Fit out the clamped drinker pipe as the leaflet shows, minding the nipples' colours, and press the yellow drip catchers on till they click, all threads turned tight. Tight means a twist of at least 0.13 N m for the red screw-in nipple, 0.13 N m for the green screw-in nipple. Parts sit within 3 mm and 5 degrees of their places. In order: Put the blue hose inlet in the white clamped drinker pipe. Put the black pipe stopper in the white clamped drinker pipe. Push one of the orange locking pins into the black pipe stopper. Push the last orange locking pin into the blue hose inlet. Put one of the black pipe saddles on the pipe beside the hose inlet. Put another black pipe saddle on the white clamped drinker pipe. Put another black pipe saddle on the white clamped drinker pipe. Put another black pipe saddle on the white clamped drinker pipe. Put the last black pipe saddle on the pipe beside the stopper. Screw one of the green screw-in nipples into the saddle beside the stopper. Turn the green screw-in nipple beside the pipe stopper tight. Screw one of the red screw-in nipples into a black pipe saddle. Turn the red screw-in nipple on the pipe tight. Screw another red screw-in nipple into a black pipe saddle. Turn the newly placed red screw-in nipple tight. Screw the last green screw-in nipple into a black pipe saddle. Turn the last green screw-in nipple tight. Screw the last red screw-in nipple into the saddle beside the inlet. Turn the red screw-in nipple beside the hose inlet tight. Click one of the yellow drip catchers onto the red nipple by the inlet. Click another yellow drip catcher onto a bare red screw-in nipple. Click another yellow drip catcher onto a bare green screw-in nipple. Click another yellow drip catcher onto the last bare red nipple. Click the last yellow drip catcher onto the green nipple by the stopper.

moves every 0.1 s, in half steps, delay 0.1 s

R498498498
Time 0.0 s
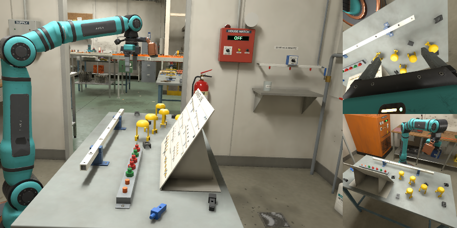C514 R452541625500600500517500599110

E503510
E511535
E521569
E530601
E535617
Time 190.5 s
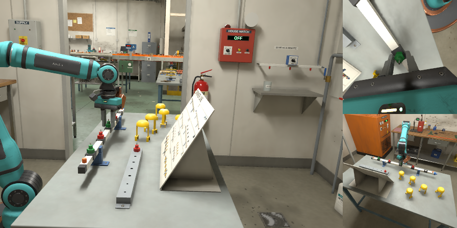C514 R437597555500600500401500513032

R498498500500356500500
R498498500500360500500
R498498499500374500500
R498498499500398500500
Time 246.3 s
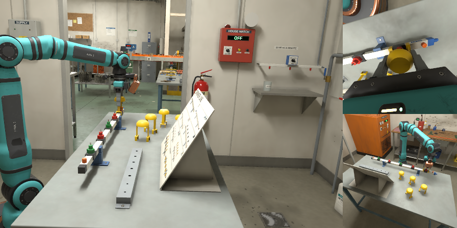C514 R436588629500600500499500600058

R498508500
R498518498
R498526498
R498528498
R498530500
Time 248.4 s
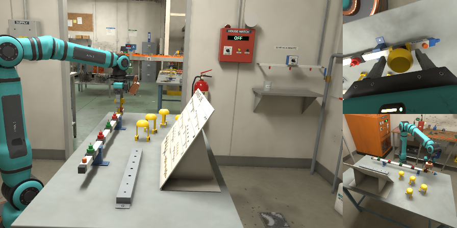C514 R436589629500600500499500600080

hold
R498490498
R498478498
R498462498
R498446498
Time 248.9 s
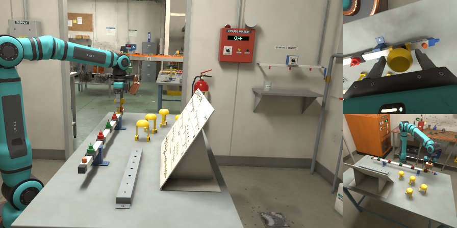C514 R436588630500600500499500600080

R500438498
R504436498
R520448500
R550460500500502500500
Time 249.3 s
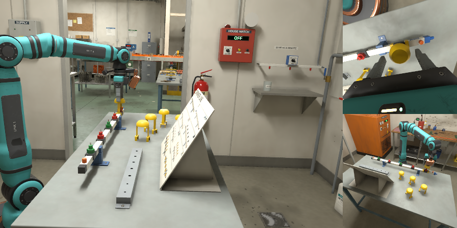C514 R437579630500600500499500600080

R586478503500504500500
R622494505500506500500
R646510506500508500500
R658522505498508500500
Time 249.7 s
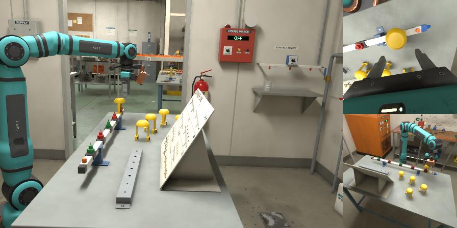C514 R451575630500600500501500600080

R662530505498508498500
R660534505500508498500
R652540506500508498500
R640544505500508498500
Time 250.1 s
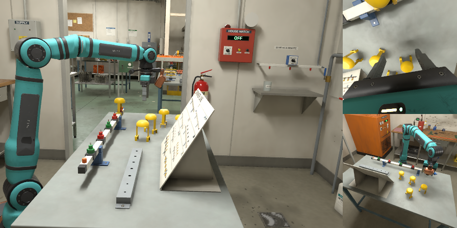C514 R477580632499600500506500600080

R610546503
R574542500500504498500
R540530501
hold
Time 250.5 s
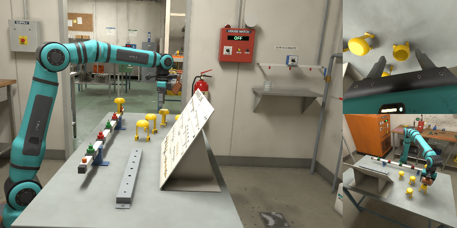C514 R495588632499600500509500600080

hold
hold
hold
R498512498
R498530498
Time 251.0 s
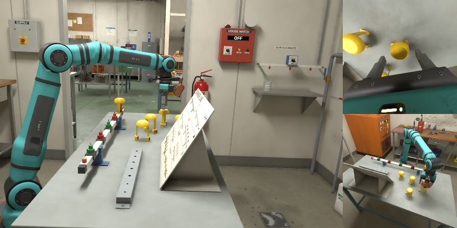C514 R497589632500600500509500600080

R498552498
R498566498
R498562498
R498550498
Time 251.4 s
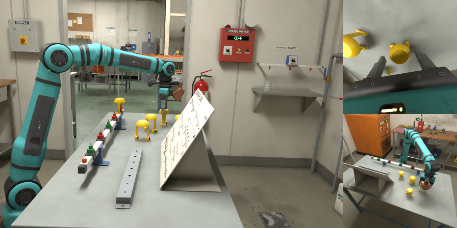C514 R497598632500600500509500600080

R498528498
R498512498502500500460
R498500498502500500460
R498496498500500500460
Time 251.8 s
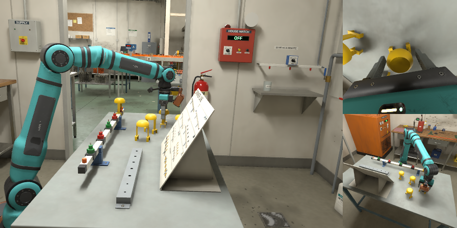C514 R497603632500600500509500600063

R498496498500500500490
R498494500500500500490
R498484500500500500490
R496466498
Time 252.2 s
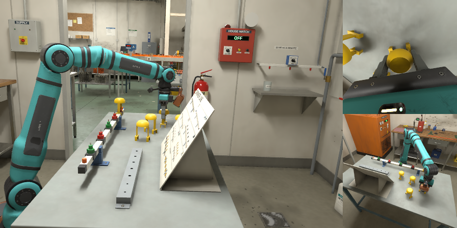C514 R497603632500600500509500600058

R489438493
R479412486500498500500
R457390470
R432378454500496500500
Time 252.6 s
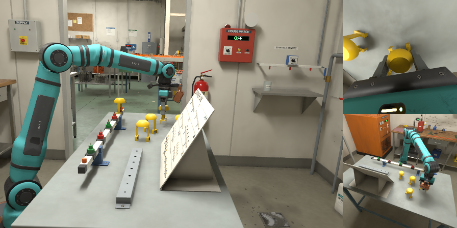C514 R495594631500600500509500600058

R408378436500496500500
R392388427500494500500
R381400419500494500500
R374412416500494500500
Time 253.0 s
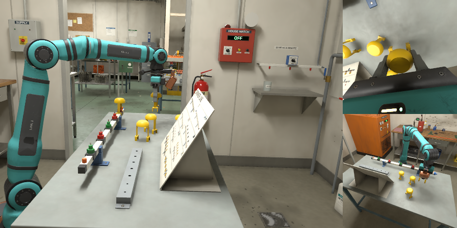C514 R478573620500600500506500600058

R369426412500494500500
R365440409500494500500
R364460408500494500500
R367484410500494502500
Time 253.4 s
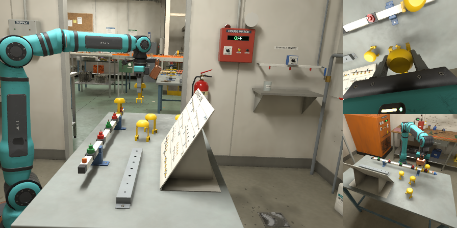C514 R460564608501600501503499600058

R382516421500494502500
R401548434
R428580451498496500500
R450596466
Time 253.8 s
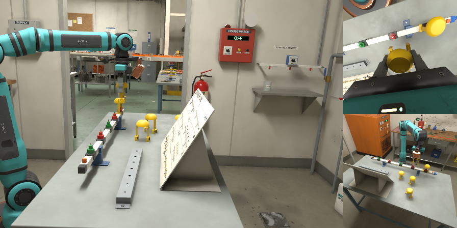C514 R442567595500600501500499600058

R472590480
R486570492500498500500
R494540496
hold
